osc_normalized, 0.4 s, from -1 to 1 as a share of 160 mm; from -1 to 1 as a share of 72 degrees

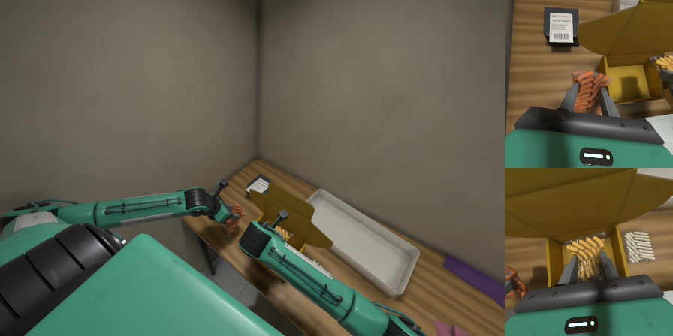R 467 154 178, 57 -8 -82, -14 -99 0, 43. L 474 349 176, 55 -23 -80, -39 -92 0, 42. Base. Camera 127 47 842, 63 38 -68, 52 -85 0

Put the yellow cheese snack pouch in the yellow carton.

[-0.005, 0.007, 0.001, 0.000, 0.000, 0.000, 0.23, -0.013, -0.010, 0.005, 0.002, 0.005, -0.004, 0.25, 0.000, 0.000, 0.000]
